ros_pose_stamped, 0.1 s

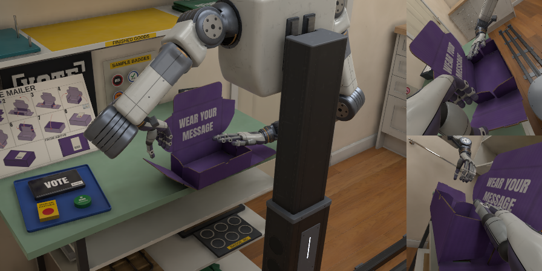R 292 -92 836, 4 68 -74, 39 67 63, 30, tips 56 104 74, 27 144 97, 4 153 102, -18 145 97, -40 123 85. L 296 224 977, -1 -8 -100, -24 97 -7, 48, tips 15 -14 125, 21 -78 126, 4 -78 125, -12 -78 122, -27 -82 109. Base. Camera -900 934 1766, 71 -53 -47, -59 -80 0
right_pose: {position: {x: 0.2919, y: -0.0920, z: 0.8357}, orientation: {x: -0.191, y: -0.912, z: -0.359, w: 0.055}}
right_gripper: {position: 0.0297}
right_thumb: {thumb_x: 0.0560, thumb_y: 0.1039, thumb_z: 0.0744}
right_index: {index_x: 0.0269, index_y: 0.1438, index_z: 0.0970}
right_middle: {middle_x: 0.0039, middle_y: 0.1533, middle_z: 0.1016}
right_ring: {ring_x: -0.0177, ring_y: 0.1452, ring_z: 0.0971}
right_little: {little_x: -0.0400, little_y: 0.1229, little_z: 0.0854}
left_pose: {position: {x: 0.2959, y: 0.2237, z: 0.9772}, orientation: {x: 0.122, y: -0.992, z: 0.037, w: 0.008}}
left_gripper: {position: 0.0484}
left_thumb: {thumb_x: 0.0148, thumb_y: -0.0144, thumb_z: 0.1247}
left_index: {index_x: 0.0210, index_y: -0.0779, index_z: 0.1256}
left_middle: {middle_x: 0.0042, middle_y: -0.0776, middle_z: 0.1254}
left_ring: {ring_x: -0.0123, ring_y: -0.0777, ring_z: 0.1217}
left_little: {little_x: -0.0274, little_y: -0.0821, little_z: 0.1090}
base: {forward: 0.0000, left: 0.0000, turn_left: 0.000}

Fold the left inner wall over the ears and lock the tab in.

right_pose: {position: {x: 0.2916, y: -0.0922, z: 0.8303}, orientation: {x: -0.197, y: -0.911, z: -0.357, w: 0.071}}
right_gripper: {position: 0.0305}
right_thumb: {thumb_x: 0.0555, thumb_y: 0.1034, thumb_z: 0.0745}
right_index: {index_x: 0.0269, index_y: 0.1437, index_z: 0.0962}
right_middle: {middle_x: 0.0038, middle_y: 0.1534, middle_z: 0.1015}
right_ring: {ring_x: -0.0177, ring_y: 0.1451, ring_z: 0.0970}
right_little: {little_x: -0.0430, little_y: 0.1224, little_z: 0.0839}
left_pose: {position: {x: 0.2998, y: 0.2494, z: 0.9666}, orientation: {x: 0.073, y: -0.991, z: 0.112, w: 0.001}}
left_gripper: {position: 0.0443}
left_thumb: {thumb_x: 0.0153, thumb_y: -0.0197, thumb_z: 0.1242}
left_index: {index_x: 0.0210, index_y: -0.0746, index_z: 0.1255}
left_middle: {middle_x: 0.0042, middle_y: -0.0759, middle_z: 0.1249}
left_ring: {ring_x: -0.0124, ring_y: -0.0772, ring_z: 0.1217}
left_little: {little_x: -0.0274, little_y: -0.0798, little_z: 0.1093}
base: {forward: 0.0000, left: 0.0002, turn_left: 0.000}
